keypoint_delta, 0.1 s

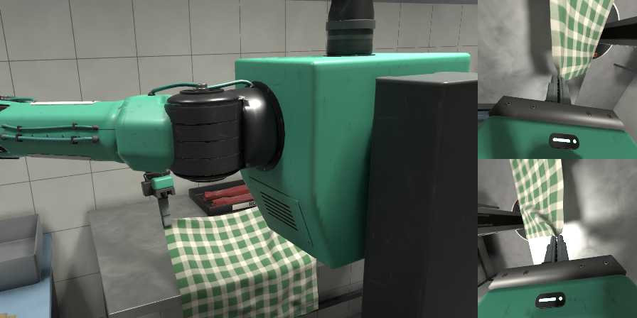R 124 436 1135, -20 93 -31, -41 21 89, 2. L -200 436 974, 13 98 -14, 41 -18 -89, 3. Base. Camera 567, -1 27 96, 100 3 0

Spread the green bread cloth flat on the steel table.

R486515520506505505502505514 L493516522495501500491501508 B500500500
